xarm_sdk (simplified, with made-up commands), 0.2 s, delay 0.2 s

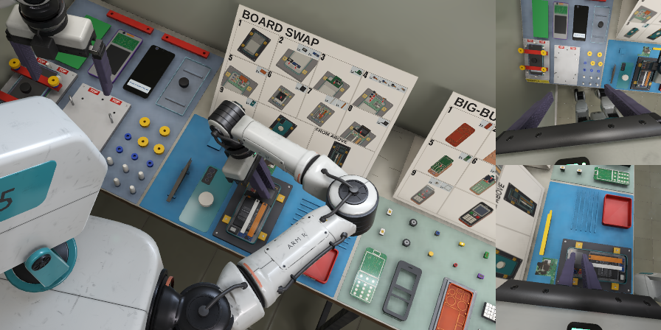R 414 -302 885, -10 -42 -90, -97 23 0, 16. L 427 106 1167, 0 0 -100, 0 -100 0, 128. Base. Camera -85 -278 2031, 43 2 -90, 20 -98 7
right.set_servo_cartesian([413.7, -302.2, 885.2, 180.0, -25.3, -103.6])
right.set_gripper_position(107)
left.set_servo_cartesian([427.4, 105.5, 1167.4, 180.0, 0.0, 0.0])
left.set_gripper_position(850)
base.move(0.0, 0.0, 0.0)

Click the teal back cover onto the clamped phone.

right.set_servo_cartesian([397.0, -257.3, 904.2, 180.2, -16.4, -103.7])
right.set_gripper_position(346)
left.set_servo_cartesian([427.6, 105.2, 1167.5, 180.0, 0.0, 0.0])
